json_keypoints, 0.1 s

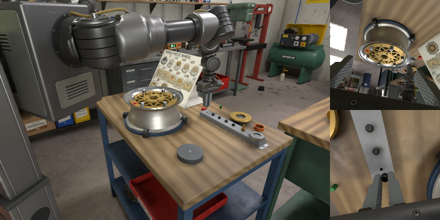R 616 -386 73, 1 0 -100, -87 50 -1, 12. L 536 110 306, -21 -60 -77, 94 -33 0, 110. Base. Camera -295 -621 477, 80 42 -43, 46 -89 -1
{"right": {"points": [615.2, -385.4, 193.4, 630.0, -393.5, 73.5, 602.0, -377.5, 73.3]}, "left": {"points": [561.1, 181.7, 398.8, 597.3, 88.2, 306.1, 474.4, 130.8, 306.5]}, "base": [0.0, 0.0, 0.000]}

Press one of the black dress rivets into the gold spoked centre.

{"right": {"points": [590.8, -367.8, 236.2, 599.2, -373.4, 116.2, 581.9, -363.4, 116.2]}, "left": {"points": [560.6, 181.9, 399.0, 596.8, 88.4, 306.4, 473.9, 130.9, 306.6]}, "base": [0.1, 0.0, 0.000]}
